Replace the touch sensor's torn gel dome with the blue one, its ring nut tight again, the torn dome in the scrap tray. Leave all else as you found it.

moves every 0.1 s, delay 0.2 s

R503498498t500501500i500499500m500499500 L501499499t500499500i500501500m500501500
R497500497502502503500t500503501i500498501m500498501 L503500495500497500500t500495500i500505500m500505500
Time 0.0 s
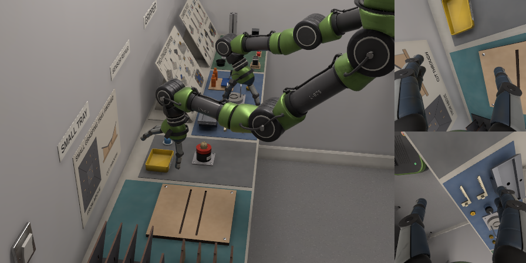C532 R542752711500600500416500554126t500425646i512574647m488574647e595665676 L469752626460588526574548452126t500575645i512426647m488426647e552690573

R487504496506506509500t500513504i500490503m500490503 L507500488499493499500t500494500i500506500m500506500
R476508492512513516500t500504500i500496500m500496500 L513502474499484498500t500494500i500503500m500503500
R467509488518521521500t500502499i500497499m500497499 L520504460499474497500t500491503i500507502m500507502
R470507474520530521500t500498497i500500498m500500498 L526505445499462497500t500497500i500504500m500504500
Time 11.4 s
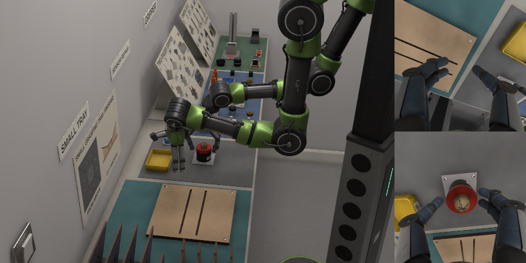C532 R504776669504600500599496486067t500458645i512542647m488542647e604708676 L482761621501600493482507598044t500531645i512470646m488470646e569714593

R501499501500561500500
R500499501500572500500
R500499501501578501500
R500498501502581501500
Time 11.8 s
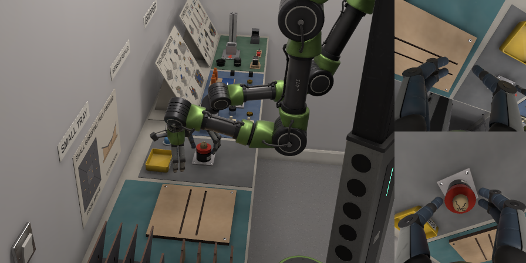C532 R504776669505600496582494443067t500458645i512542647m488542647e600706673 L482761620501600493482507598044t500531645i512470646m488470646e569714593

R500498501502583500500
R501498501502583500500
R502498501501583499500
R502498501501583499500
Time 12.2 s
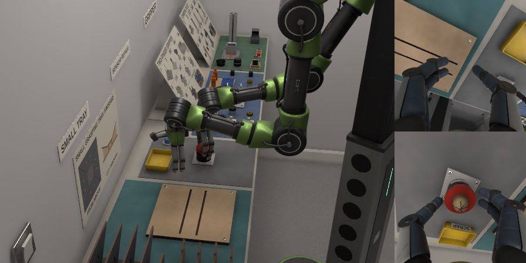C532 R504777669500600494510494401067t500458645i512542647m488542647e587699670 L482761620501600493482507598044t500531645i512470646m488470646e569714593

R503498501501583499500
R503498501500583498500
R504498501500583498500
R503497500499583499500
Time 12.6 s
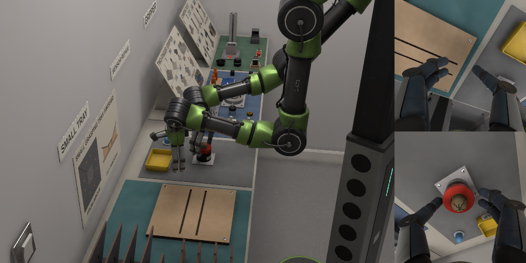C532 R504777669495600497429494430067t500458645i512542647m488542647e573689671 L482761621501600493482507598044t500531645i512470646m488470646e569714593

R503498500499583499500
R503498499498583499500
R503499499498583499500
R503499499498583500500
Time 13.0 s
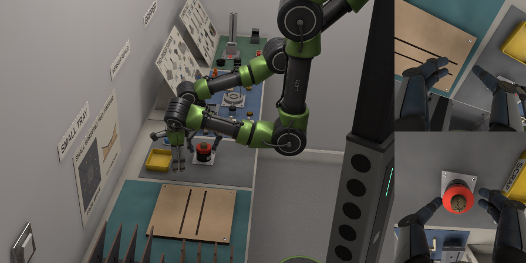C532 R504777669494600502401494510067t500458645i512542647m488542647e570687676 L482761621501600493482507598044t500531645i512470646m488470646e569714593

R502498499498583500500
R502498498498583501500
R501498499498583501500
R501499498498583501500
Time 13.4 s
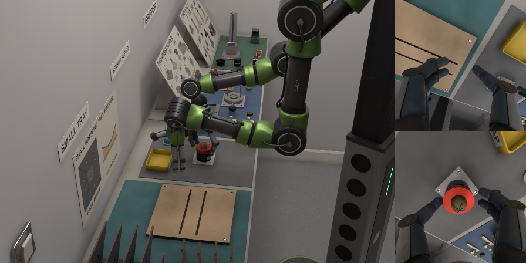C532 R504777669497600506445493583067t500458645i512542647m488542647e580696680 L482761621501600493482507598044t500531645i512470646m488470646e569714593

R501499499498584501500
R501499499498584502500
R500498499499583502500
R500498499499576503500
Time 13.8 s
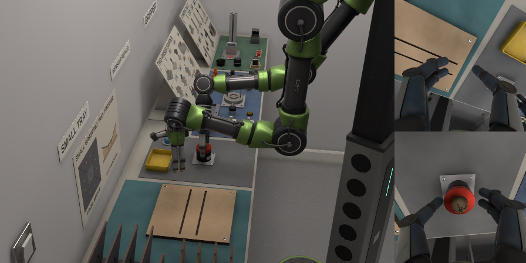C532 R504777669503600506530493595067t500458645i512542647m488542647e594704680 L482761620501600493482507598044t500531645i512470646m488470646e569714593

R499498498500566503500t500502500i500498500m500498500
R499498499500547503500t500510500i500490500m500490500
R499498499500529503500t500512500i500488500m500488500
Rt500501500i500499500m500499500
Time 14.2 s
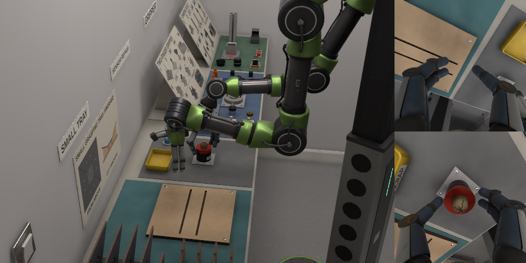C532 R504777669506600502589493545065t500459645i512541647m488541647e603708678 L482761620501600493482507598044t500531645i512470646m488470646e569714593

R501499500500505501500t500509498i500493499m500493499
R501499499500491500500t500519495i500486497m500484497
R502500499500475500500t500529490i500477494m500476494
R502499499500456500500
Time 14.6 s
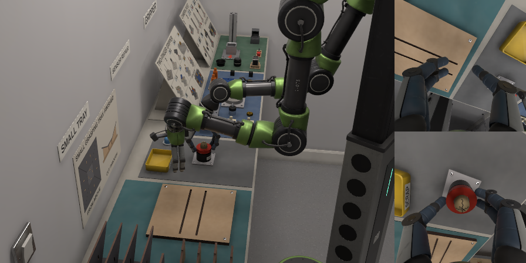C532 R504776669505600501596495529050t500467645i512534647m488535647e604708678 L482761621501600493482507598044t500531645i512470646m488470646e569714593

R502499499500440500500t500528490i500477494m500476494
R502499500500428500500
R502499500499421500500
R502499500498418500500
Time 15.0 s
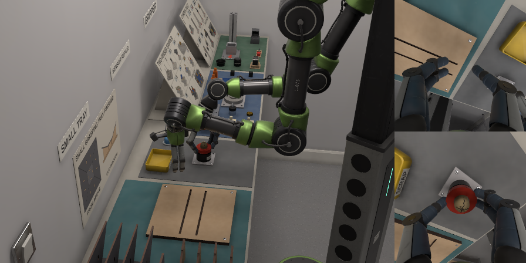C532 R504776669504600504573494568047t500469644i512532646m488533646e599706679 L481761620501600493482507598044t500531645i512470646m488470646e569714593

R502499501498417500500
R502499501498417500500t500527491i500479494m500477494
R502499502499417499500
R502498502499416499500
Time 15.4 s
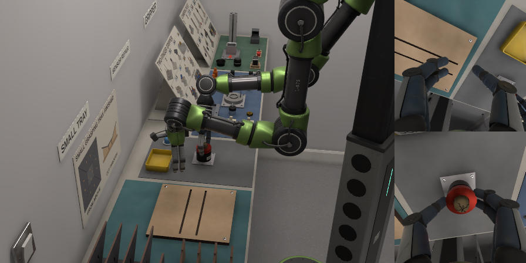C532 R504776668499600506496494600047t500468644i512531646m488533646e587700681 L482761620501600493482507598044t500531645i512470646m488470646e569714593

R501498502500416499500i500481495m500479494
R501498502500416499500
R501498503500417499500
R500498503501417499500
